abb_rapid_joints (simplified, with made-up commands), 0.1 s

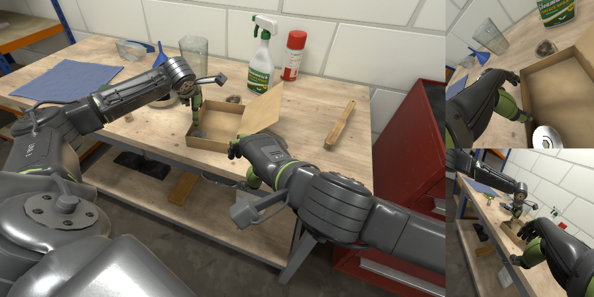R joints 76 8 -83 120 -149 58 -114, 336 206 146, 11 44 -89, 52 74 43, 46, tips 15 16 124, 21 77 125, 4 77 125, -12 78 122, -28 79 109. L joints 42 69 -39 94 45 -74 58, 518 499 42, 2 -1 -100, -79 -62 -1, 80, tips 16 0 125, 24 -94 126, 7 -94 126, -10 -40 66, -21 -39 59. Torso joints 436. Camera 86 53 506, 55 43 -72, 62 -79 0
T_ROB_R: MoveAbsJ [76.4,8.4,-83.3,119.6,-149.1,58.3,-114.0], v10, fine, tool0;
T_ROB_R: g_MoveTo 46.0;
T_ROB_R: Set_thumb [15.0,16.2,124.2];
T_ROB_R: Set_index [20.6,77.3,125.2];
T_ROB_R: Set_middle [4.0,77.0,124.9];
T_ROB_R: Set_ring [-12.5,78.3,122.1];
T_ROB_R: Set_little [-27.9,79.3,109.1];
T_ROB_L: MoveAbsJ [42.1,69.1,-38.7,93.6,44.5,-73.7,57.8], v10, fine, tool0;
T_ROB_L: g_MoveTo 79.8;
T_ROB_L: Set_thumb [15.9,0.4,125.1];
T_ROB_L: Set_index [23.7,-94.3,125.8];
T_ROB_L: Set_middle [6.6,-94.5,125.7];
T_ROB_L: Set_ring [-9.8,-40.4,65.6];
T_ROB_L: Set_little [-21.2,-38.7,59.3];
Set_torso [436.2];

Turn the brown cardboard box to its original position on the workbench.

T_ROB_R: g_MoveTo 46.3;
T_ROB_R: Set_thumb [15.0,16.5,124.0];
T_ROB_R: Set_index [20.7,77.8,125.3];
T_ROB_R: Set_middle [4.0,77.1,124.9];
T_ROB_R: Set_ring [-12.5,78.4,122.0];
T_ROB_R: Set_little [-27.8,79.3,109.0];
T_ROB_L: MoveAbsJ [43.4,68.8,-38.7,88.5,48.9,-68.1,45.0], v300, fine, tool0;
T_ROB_L: g_MoveTo 68.9;
T_ROB_L: Set_thumb [15.6,-7.1,125.7];
T_ROB_L: Set_index [23.7,-90.3,126.4];
T_ROB_L: Set_middle [6.6,-90.5,125.7];
T_ROB_L: Set_ring [-9.8,-40.5,63.1];
T_ROB_L: Set_little [-20.2,-38.7,56.9];
